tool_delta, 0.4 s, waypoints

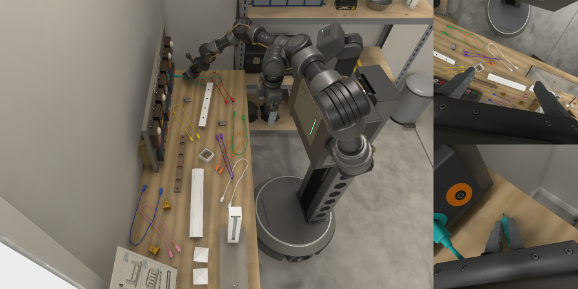R -193 1303 1450, -51 77 39, 61 0 79, 12. L 172 820 749, 0 100 0, 16 0 -99, 110. Base. Camera 2101, 0 81 59, 100 0 0

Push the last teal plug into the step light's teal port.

R571480364519501478488 L500500500 B500500500
